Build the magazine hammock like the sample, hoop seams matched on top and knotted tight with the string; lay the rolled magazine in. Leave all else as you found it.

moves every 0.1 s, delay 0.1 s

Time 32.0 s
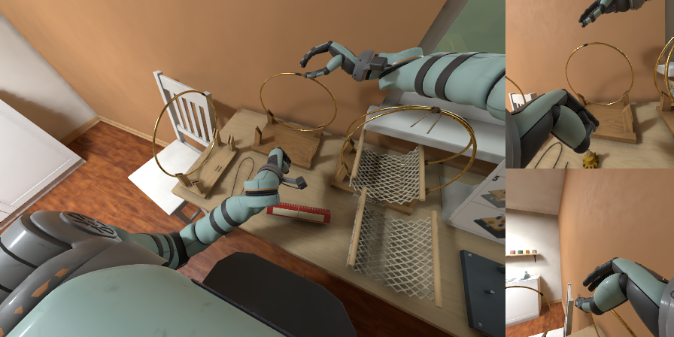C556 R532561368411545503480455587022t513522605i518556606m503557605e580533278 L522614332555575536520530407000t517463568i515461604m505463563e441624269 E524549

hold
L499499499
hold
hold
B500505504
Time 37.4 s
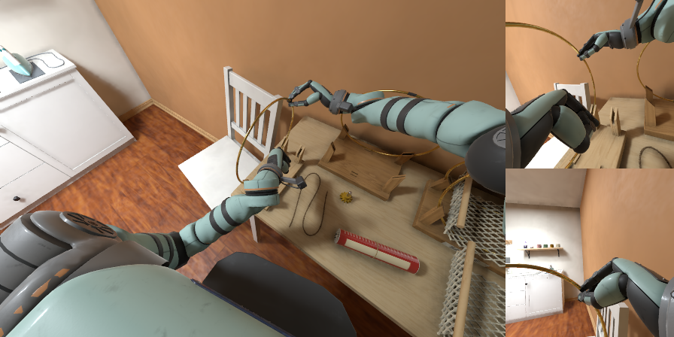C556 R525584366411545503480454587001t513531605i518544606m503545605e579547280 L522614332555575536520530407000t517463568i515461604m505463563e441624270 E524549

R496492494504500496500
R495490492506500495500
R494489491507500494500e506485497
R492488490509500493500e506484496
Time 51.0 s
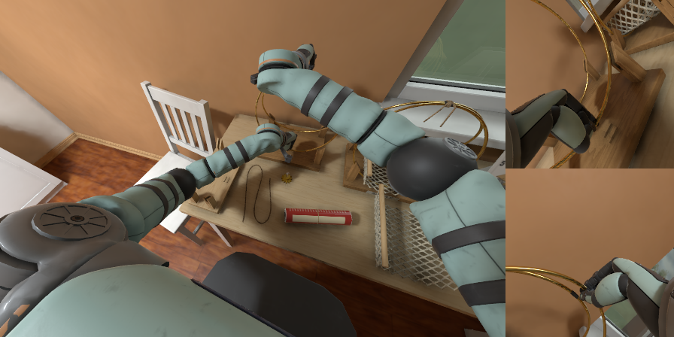C556 R534568374538579548542439567000t511534604i517541605m503543605e559556283 L530638365513598514436519426000t517463568i515461604m505463563e444604307 E524549

R500502497 L500500497
R500501497 L500500497
R500500498 L500500496e499498502
R501500498
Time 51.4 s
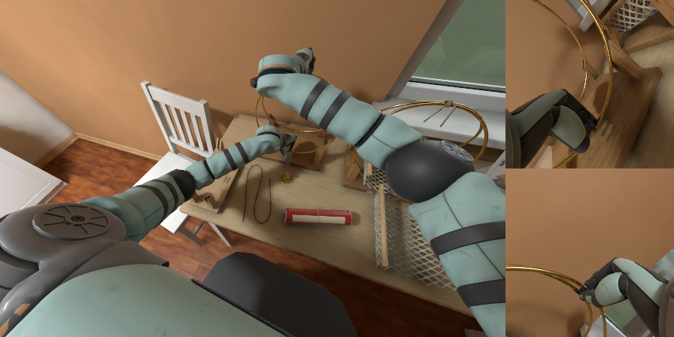C556 R534569374538579548542439567000t511534604i517541605m503543605e559557282 L530639365513598514436519426000t517463568i515461604m505463563e444604306 E524549

R501501497 L500499498
R500501497
R500500498 L501499499
Ri500494498
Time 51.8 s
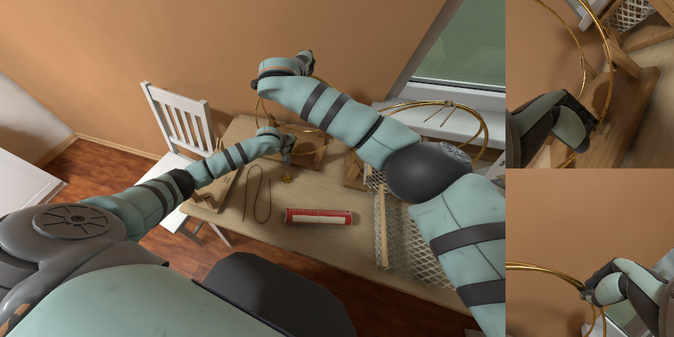C556 R534570374538579548543439567000t511535604i517542605m503544605e559558282 L529640364513598514436519426000t517463568i515461604m505463563e443604306 E524549

hold
hold
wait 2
R500499498t501503499i500497499
R501500499t499500500i499500500m500499500
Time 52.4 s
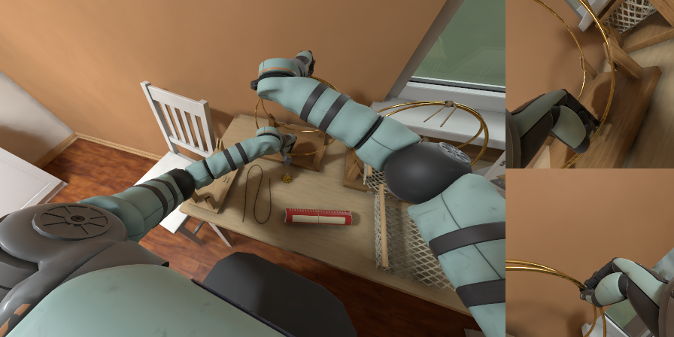C556 R534571374538579548543439567000t511535604i518542605m503544605e559558282 L530640364513598514436519426000t517463568i515461604m505463563e443604306 E524549

Rt500499500i500501500m500501500
R500499498t500498500i500501500m500502500
R500498498501500500500t501498500i500502500m500502499
R500498498t501497500i500502499m500502499
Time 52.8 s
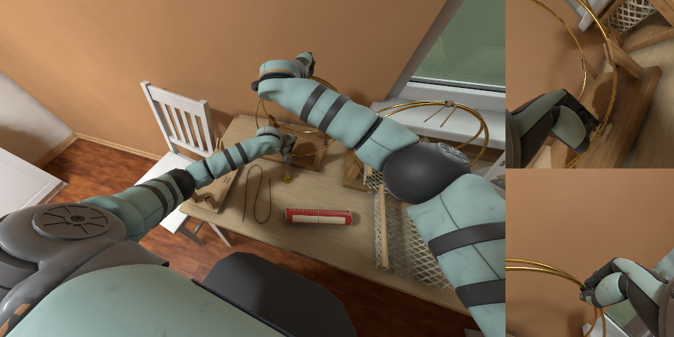C556 R534572375538579548543439567000t511534604i518545606m503547606e558558282 L530640364513598514436519426000t517463568i515461604m505463563e443604306 E524549

Rt501491500i500512499m500508499
R500497497t501487500i500516498m500512499 L500497499
R498492494i500516499m501514499 L501489501
R496487491i500513500m501508500 L501481502
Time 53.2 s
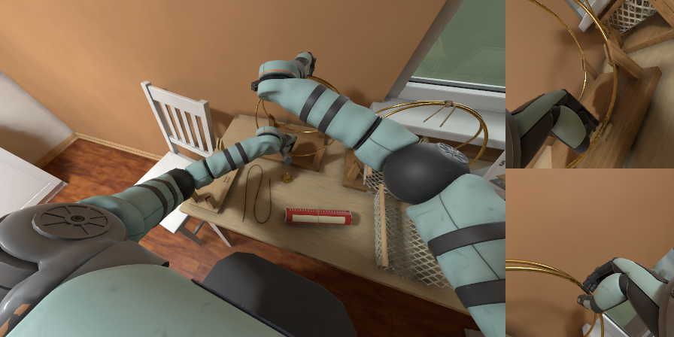C556 R534571375538579549543438566018t512525604i517555604m503556605e558558282 L530639365513598514436519426000t517463568i515461604m505463563e443604307 E524549

R494484489i500502501m500501501e500494501 L499478493
R493482488i500498501 L495478482
R491477485i500496501 L490478471
R489474483 L485478464
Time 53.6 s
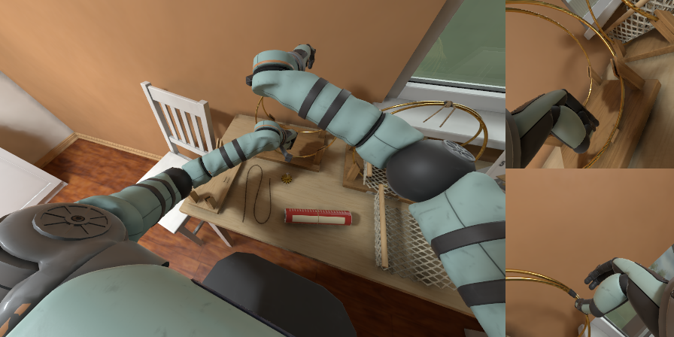C556 R531565370538579549543438566028t512520604i517561605m503560606e559557282 L528631360513598515436519426000t517463568i515461604m505463563e441603307 E524549

R489476484 L480477464
R492481487 L476477466
R496488493 L474478470
R500495497 L474480475500501501500
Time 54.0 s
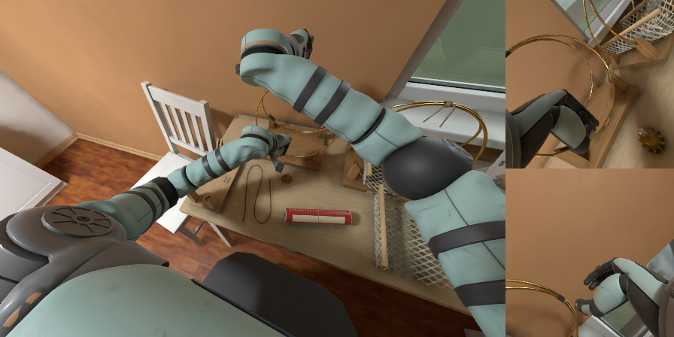C556 R527556365537579549543439566027t512520604i517559605m503559606e557556283 L519621346513598515436520426000t517463568i515461604m505463563e432606302 E524549

L478484480
L484488485
L492493492
hold
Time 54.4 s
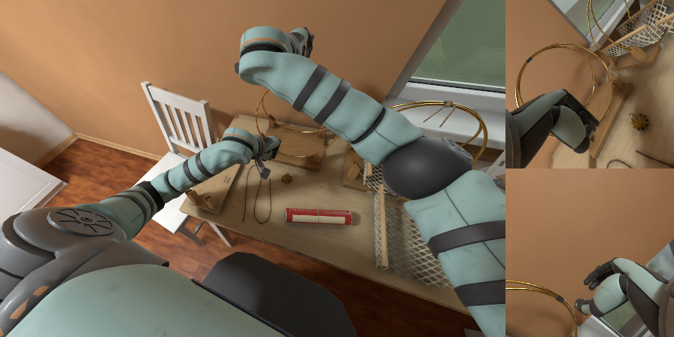C556 R527556365538579549543439566027t512520604i517559605m503559606e557556283 L510615338513598515435520427000t517463568i515461604m505463563e424606299 E524549

hold
hold
Lt500500502i499497501
Lt499501514i498485504
Lt498515532i498471504
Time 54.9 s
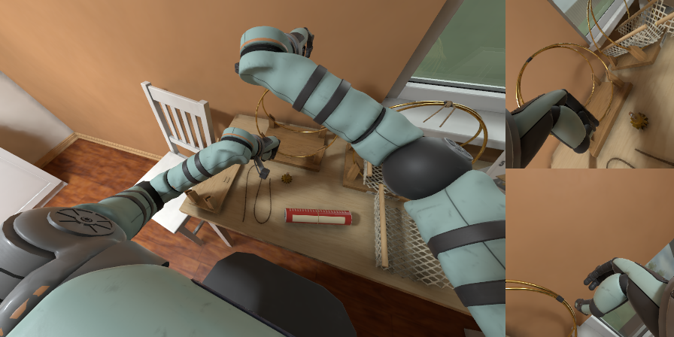C556 R527556365538579549543439566027t512520604i517559605m503559606e557556283 L510615338512598515435519427000t517463568i515460604m505463563e423606299 E524549

Lt496539535i499461501
Lt497543524i500464498
Lt498535508i501474496
Lt499519498i500487496
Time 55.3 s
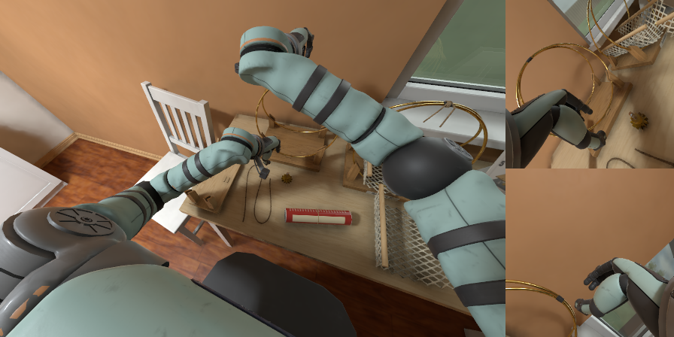C556 R527556365538579549543439566027t512520604i517559605m503559606e557556283 L510615338512598515435519427035t514492605i513424607m505463563e423606299 E524549

hold
hold
hold
R504498496501499504500t500503501i500496500m500496500 L498498494499505501500t500492500i500509499
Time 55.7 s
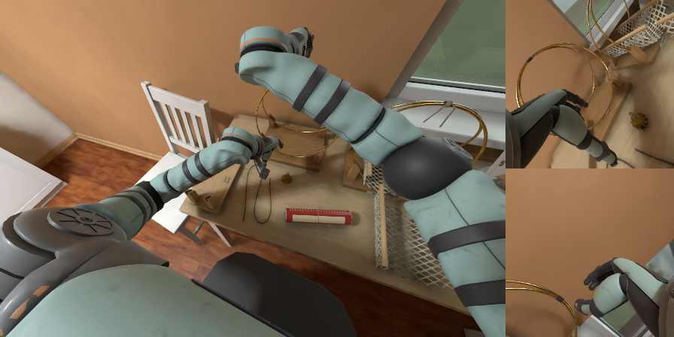C556 R527556365538579549543439566027t512520604i517559605m503559606e557556283 L510615338512598515435519427060t513510604i513412604m505463563e423606299 E524549

R507497494503497509500e516504499 L495498490499510501500t500489496i500517490
R510496493504496512500t500499501i500499500m500499500 L492499486499513502500t500488494i500517488
R512496492504495514500t501505499i500496499m500497499 L491499484499515503500t499488488i500512489
R514496491505495515500t500502500i500499500m500499500 L490499483499517504500t500488489i501510495
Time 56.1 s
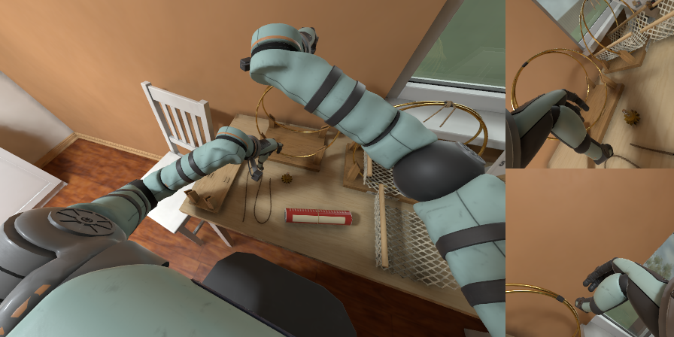C556 R529555363527581553547441566022t513522605i517556605m503556606e563558282 L508615335512599512426517435041t513500601i513428597m505463563e418604299 E524549

R514496491505495516500 L490499483498518504500t500488492i501510498
R513496491505495516500i500501500 L490498482498518503500t501490496i501511499
R513496491505495515500e526510491 L490499482498517503500t501490499i501505500
R514496491505495515500 L490499483498517503500t501491500i500505501
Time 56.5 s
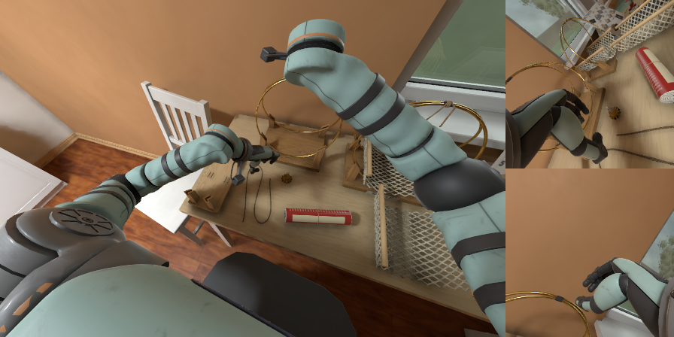C556 R533554360503580560555448566019t513524605i517555605m503555606e574564279 L503615327510599507411512457022t513486591i514440591m505463563e410598300 E524549

R514496491505494516500 L491499483498518503500t500500499i500501500
R513496491505494516500 L491499482499518504500t500496498i501508497m500500498
R513497491505495515500 L490499482499517504500t500502500i500501500m500500499
R513497492505495515500 L490500483498517504500t500498500m500500501
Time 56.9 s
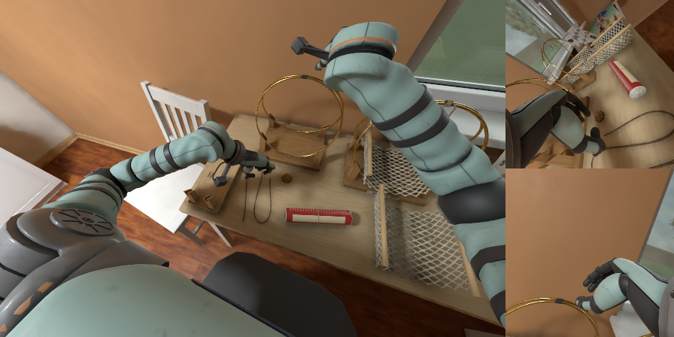C556 R538552357479573565560457567019t513524605i517555605m503555606e584569274 L499615320506600504402507482014t514480590i514444591m505463562e404592301 E524549

R513497492505495516500 L490502482498517503500t501498501m500500501
R513497492505495516500e519512484 L487514481498515503500t501494499i501506498m500500499
R513497491505494515500e518512483 L484528480499511503500t500499500i500500499m500499500
R513498491505494515500e515514482 L483536482499506501500t500499500i500499500m500500501
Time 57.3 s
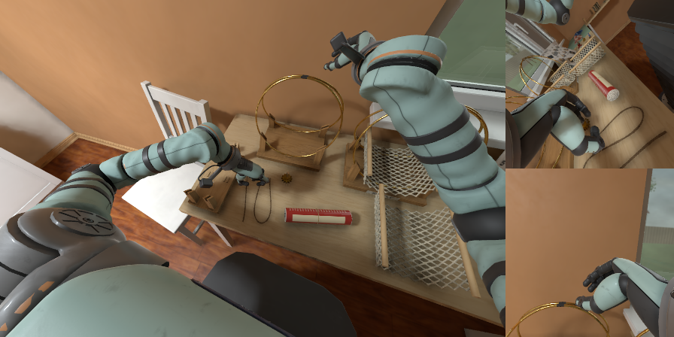C556 R543551354458560568564467569019t513524605i517555605m503555606e592575267 L493618312502600500400502507010t514477590i515445592m505463562e400588300 E524549

R513497492505495516500 L485539485m500500501
R513497492505495516500 L488533488
R513499492505494516500 L492523491501500501500
R513499492505494516500 L496511496
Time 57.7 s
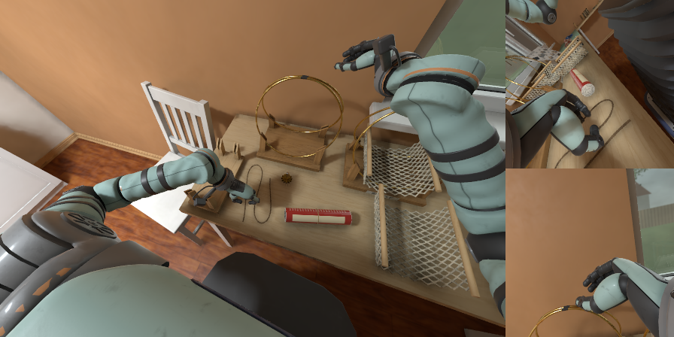C556 R548550351440543568565477572019t513524605i517555605m503555606e598582260 L487635306501600499401501512010t514476590i515445591m505463563e395594289 E524549

R513498492505495515500
R512497493505495514500 L500499499
R510497493505495514500
R508498494504496511500
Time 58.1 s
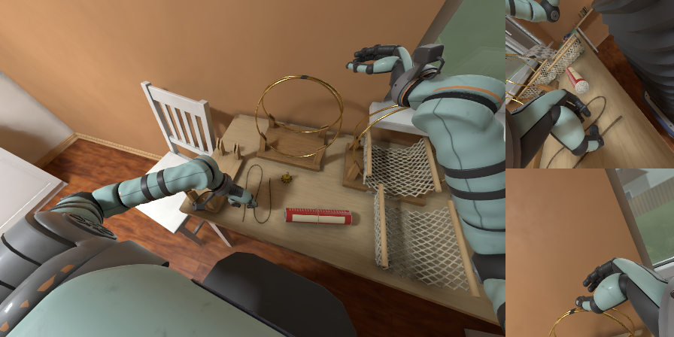C556 R552549349428525565563485576019t513524605i517555605m503555606e600588252 L485638305500600500401500512010t514476590i515444591m505463562e394595286 E524549

R506499496502498508500
R503499497501499505500
hold
hold
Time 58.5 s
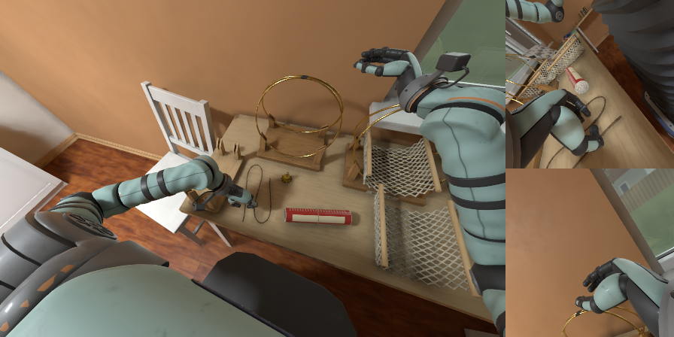C556 R555549347422511562562491578019t513524605i517555605m503555606e601592249 L485638305500600500401500512010t514476590i515444591m505463562e394595287 E524549

hold
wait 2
R500499500
hold
hold
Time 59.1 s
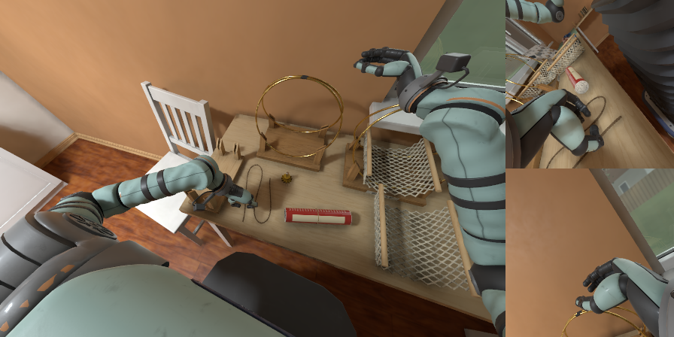C556 R555549347422510562561491578019t513524605i517555605m503555606e601592249 L485638305500600500401500512010t514476590i515444591m505463562e394595287 E524549

hold
R500498498 L500509499e504509494
L500520500500499500500
L500520500500498500500
L500515499
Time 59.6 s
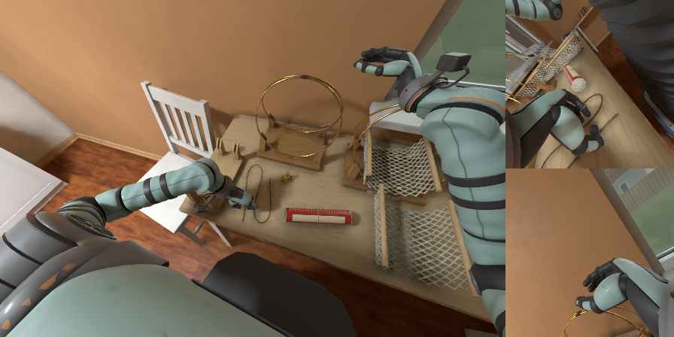C556 R555548347422510562561491578019t513524605i517555605m503555606e601592249 L485643305500600500401500511010t514476590i515444592m505463562e395598284 E524549

L500512499
L500510499
hold
L500500499
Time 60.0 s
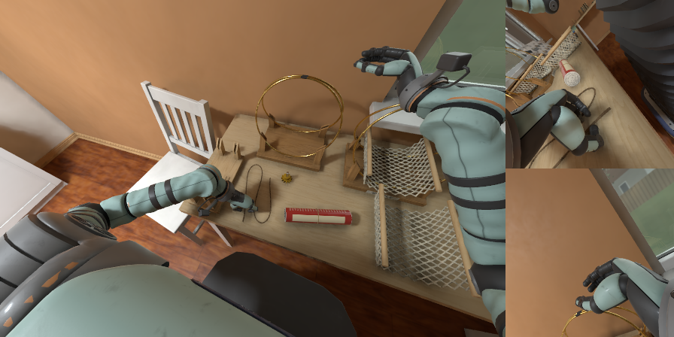C556 R555548347422510562561491578019t513524605i517555605m503555606e601592249 L485649305500600500401500510010t514476590i515444592m505463562e396601281 E524549

hold
hold
hold
hold
L500499500
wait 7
Lt500495500i500505500
hold
hold
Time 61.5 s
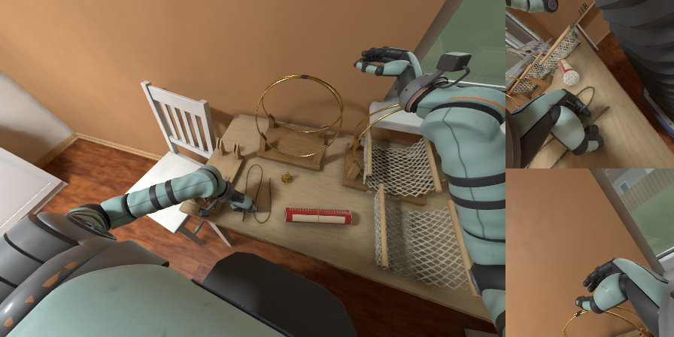C556 R555548347422510562561491578019t513524605i517555605m503555606e601592249 L485649306500600500401500510010t514476590i515445591m505463562e396601281 E524549

Li500505500
L500499499i500505500
hold
Lt500498500i500505500
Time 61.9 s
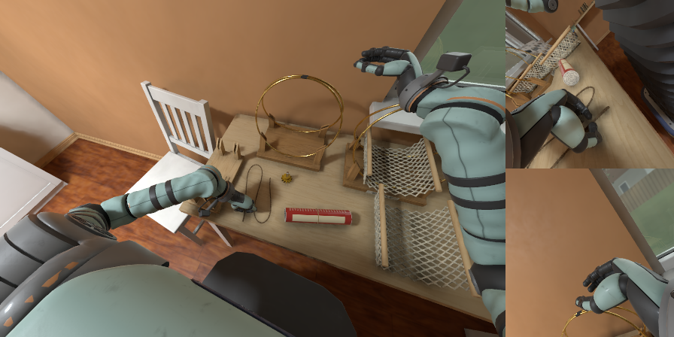C556 R555548347422510562561491578019t513524605i517555605m503555606e601592249 L485649306500600500401500510001t514471590i515451591m505463562e396601281 E524549

Lt500497500i500504500
Lt500496500i500504500
Lt500496500i500503500
Lt500496500i501504499
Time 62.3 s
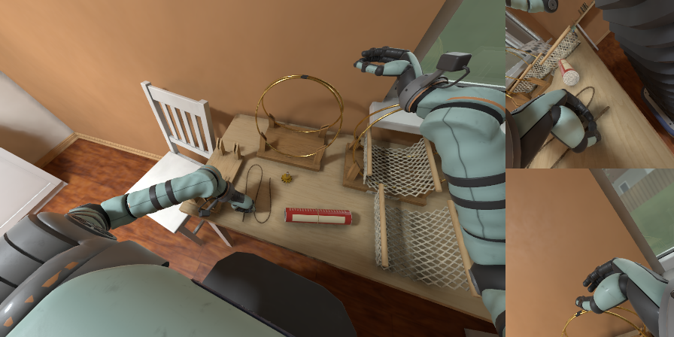C556 R555548347422510562561491578019t513524605i517555605m503555606e601592249 L485649306500600500401500510000t514469590i516456591m505463562e396601281 E524549

Lt500496500i501504499
Lt500495500i501505499
L500500499t500498499i500502499
Lt500495497i500505497m500500498
L500498499i501505496m500500497
L500495499
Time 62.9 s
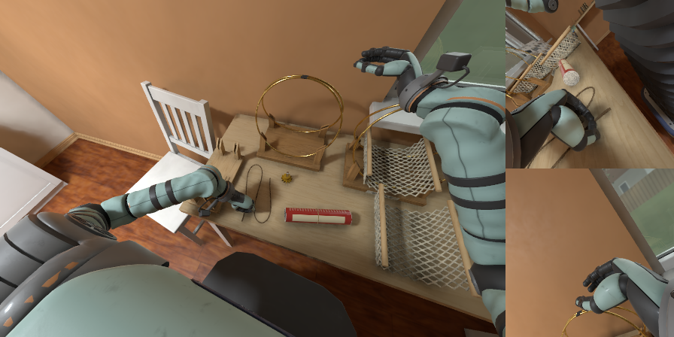C556 R555548347422510562561491578019t513524605i517555605m503555606e601592249 L485649306500600500401500510000t515467591i516457592m505463562e396601281 E524549

L500492500m500500497
L500491499m500500497
L500489499
L500487499m500500497
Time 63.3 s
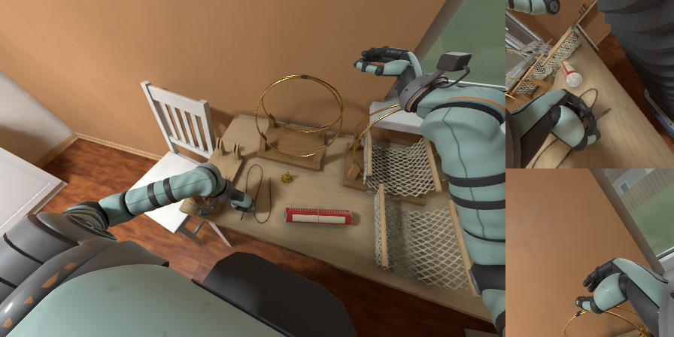C556 R555548347422510562561491578019t513524605i517555605m503555606e601592249 L485646306500600500401500510000t515467591i517457592m505463558e395600282 E524549

L500483499
L500476499m500500498
L500473499m500499498
L500475499
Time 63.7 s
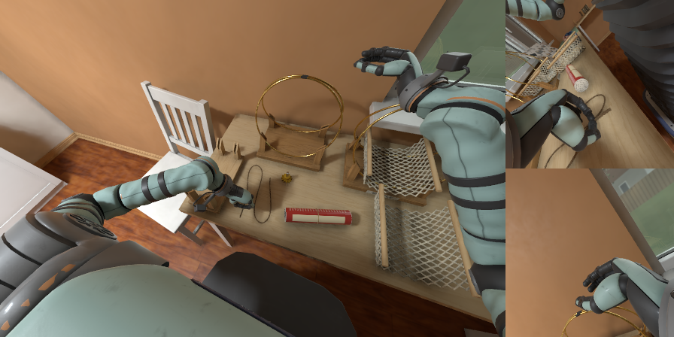C556 R555548347422510562561491578019t513524605i517555605m503555606e601592249 L485638306500600500401500510000t515467591i517457592m505463555e394596286 E524549

L500482499e500494507
L500491499
hold
hold
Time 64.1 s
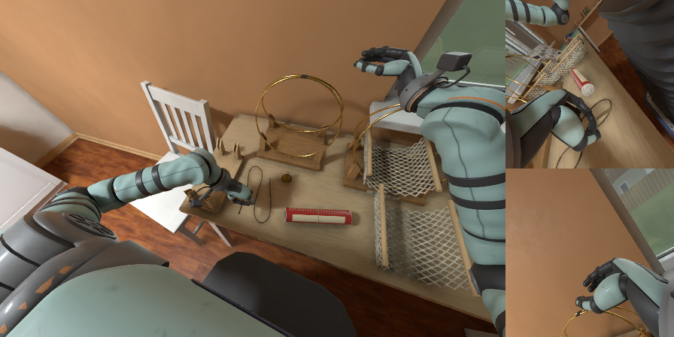C556 R555548347422510562561491578019t513524605i517555605m503555606e601592249 L485632306500600500401500510000t515467591i517457592m505462554e393593288 E524549

hold
R500496498 L500496499e500493504
R500489498e493495500 L500490499e497477510
R499481497501500499500e487490500 L500482499e496464513
R499475497e487484499 L500476499e497458513
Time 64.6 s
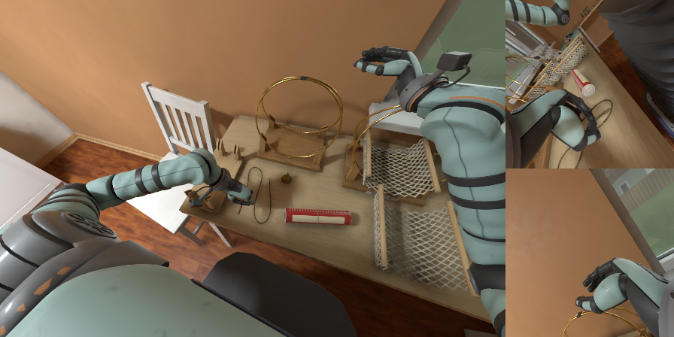C555 R555548347422510562561491578019t513524605i517555605m503555606e600592249 L486632306500600500401500510000t515467591i517457592m505462554e392590291 E524549

R500471498e489479500 L500472498e498456512
R500474498e491478499 L500474499e499462508
R500479499e492480497 L500479499500500500500e500469504
R501481500e493480497 L500480499e501472503
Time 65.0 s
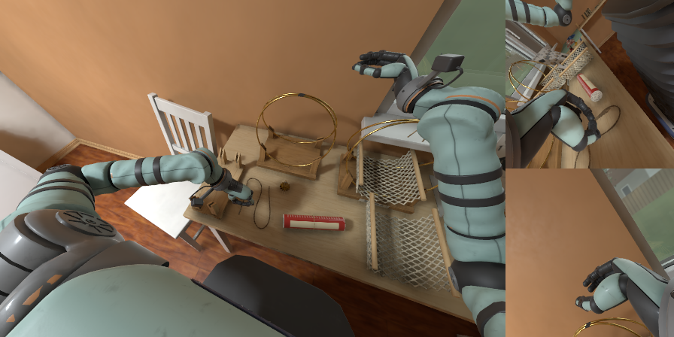C553 R557547351422510562561490578019t513524605i517555605m503555606e597594254 L488631311500600500401500510000t515467591i517457592m505462554e394582301 E524549

R501481500e493480497 L500480499e501472503
R501480499e493480498 L500480499e501471503
R501481499e493481498 L500480499e502472504
R500486499499500501500e492484496 L501485499e503475503
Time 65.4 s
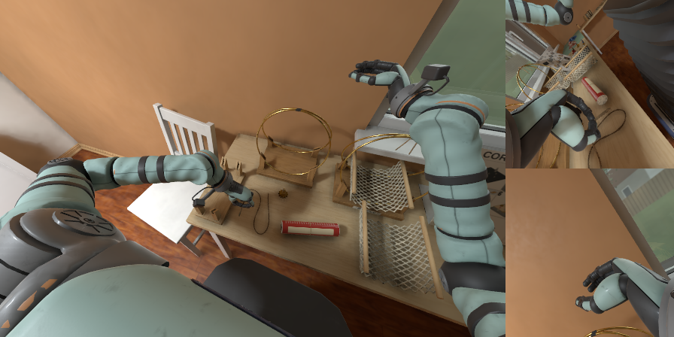C552 R559548355422510562561490578019t513524605i517555605m503555606e596595256 L489633314500600500401500511000t515467591i517457592m505462554e395579305 E524549

Re493492497 L501493499e503483503
R501499499 L500498499
hold
hold
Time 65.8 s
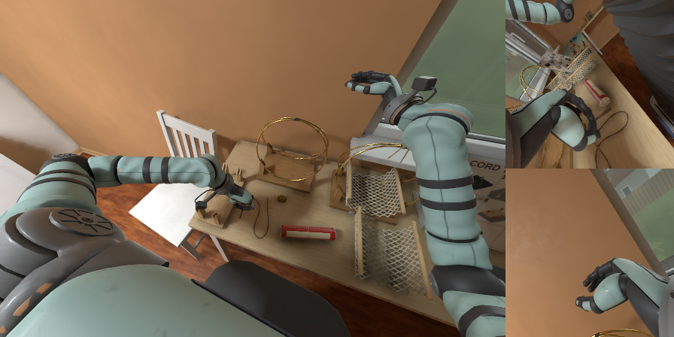C551 R560552357422510562562491578019t513524605i517555605m503555606e594598257 L490636316500600500401500511000t515467591i517457592m505462554e397578309 E524549

hold
L501494500499498499500
L501490502499496497500t500493496i500507496
L502488504499495496500t501492495i501508495
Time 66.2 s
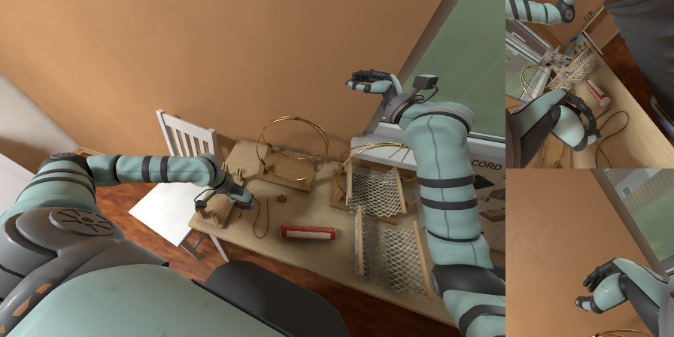C551 R560552357422510562562491578019t513524605i517555605m503555606e594597256 L490635316501600500401501510000t515467591i517457592m505462554e397577308 E524549

L503488505499495496500m500500499
L503486506499494495500
L503484507499493494500
L503483508498492493500
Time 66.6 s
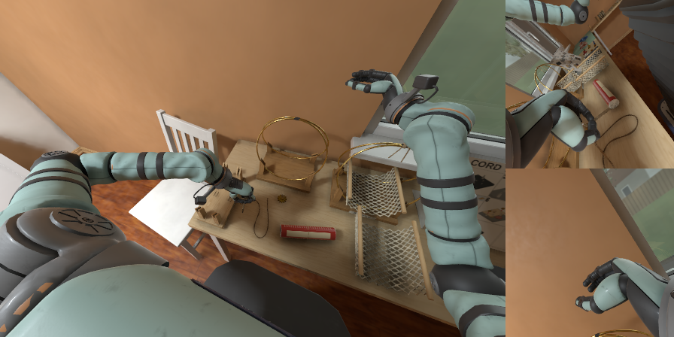C551 R560551357422510562562491578019t513524605i517555605m503555606e594597256 L492630319508600498400508501000t515467591i516457592m505462553e395575307 E524549

L504481509498491492500
L504478511498491492500
L504477511498490491500
L505474512498488489500
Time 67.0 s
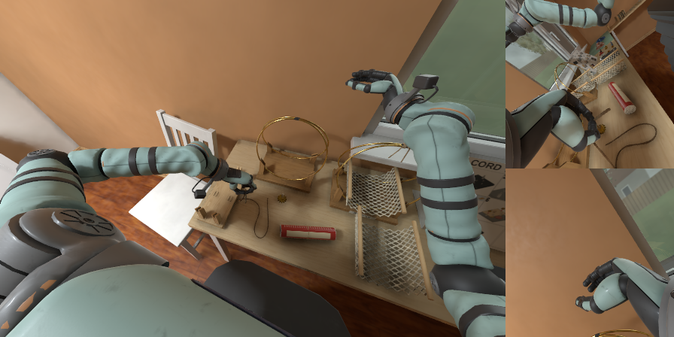C551 R560551357422510562562491578019t513524605i517555605m503555606e594597256 L493622324519598496403519488000t515467591i516457592m505462553e392572306 E524549

L505471513498487489500
L504469514498488488500
L504467514499488487500
L503464514499488488500
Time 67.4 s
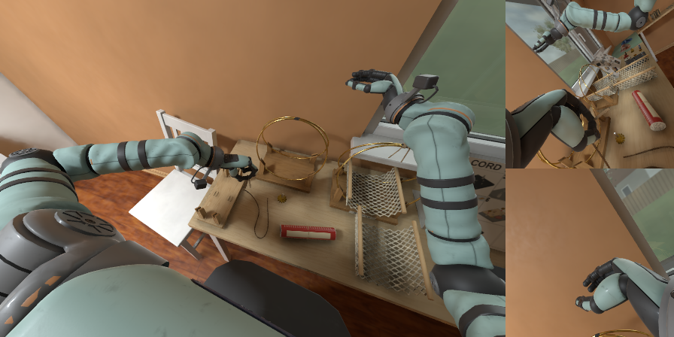C551 R560551357422510562562491578019t513524605i517555605m503555606e594597256 L496611329534594497409531472000t515467591i516457592m505462553e390569304 E524549

L503462514499489488500
L502461513500490487500
L501460513501491487500e498508494
L500458512501491487500e500510495
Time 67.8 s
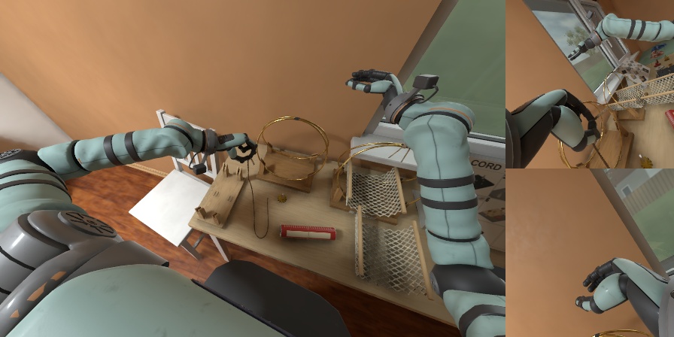C551 R560551357422510562562491578019t513524605i517555605m503555606e594597257 L497596336550586503423547457000t515467591i516457592m505462553e387568301 E524549

L500457512502491487500
L499455512503492487500
L498453511503493487500
L498451510504493488500
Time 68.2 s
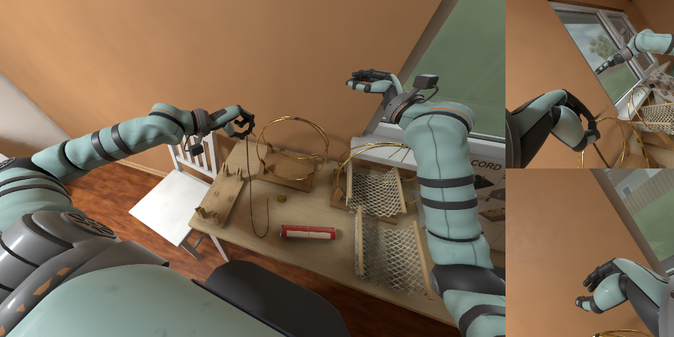C551 R560551357422510562562491578019t513524605i517555605m503555606e594597257 L497577342565575512440561448000t515467591i516457592m505462553e387571300 E524549

L498449509504492488500
L497448508505492489500
L496448507505493490500
L496448505505493490500
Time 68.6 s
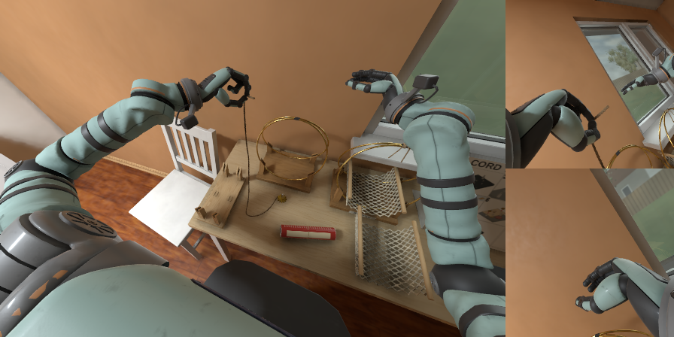C551 R560551357422510562562491578019t513524605i517555605m503555606e594597257 L496555348576561523458573446000t515467591i516457592m505462553e390574302 E524549

L497447504505492490500
L497447503505491491500e520499521
L497447502505490491500e522494523
L498448502505490492500
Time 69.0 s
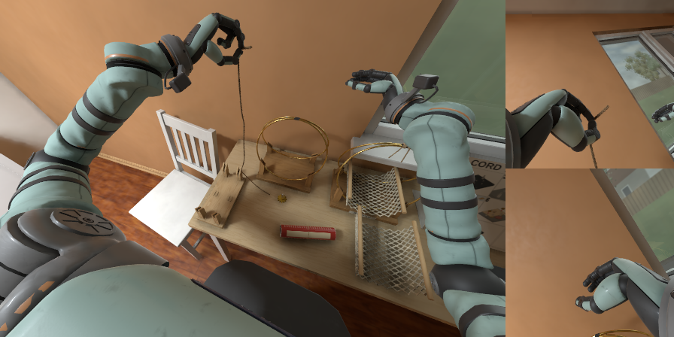C551 R560551357422510562562491578019t513524605i517555605m503555606e594597256 L494529351580546538477582448000t515467591i516457592m505462553e396573310 E524549

L497449503505490492500
L497451505505490493500
L497454507505489494500
L496458511504489495500
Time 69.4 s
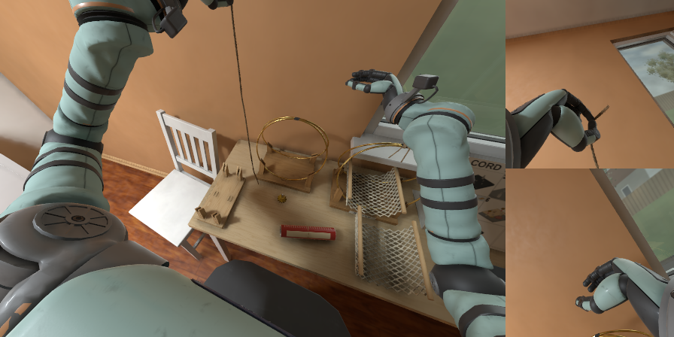C551 R560551357422510562562491578019t513524605i517555605m503555606e594597256 L493507354578534552494587451000t515467591i516457592m505462553e404564319 E524549

L495462514504489496500
L495466518504490497500
L496470521503490497500
L496474525503490497500
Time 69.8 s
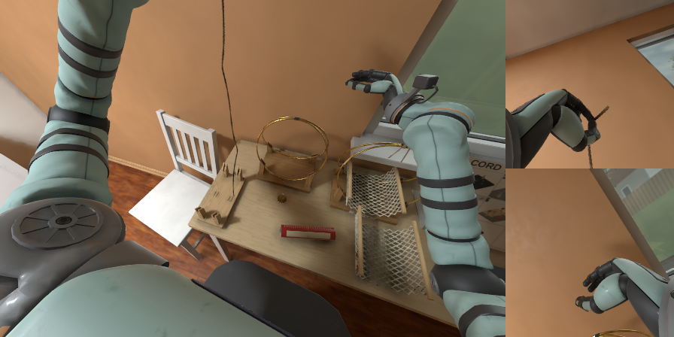C551 R560551357422510562562491578019t513524605i517555605m503555606e594597256 L491492360571527564506589456000t515467591i516457592m505462553e411555325 E524549

L496477528503491498500
L497481531503492498500
L498485534502492498500
L500490537501492498500
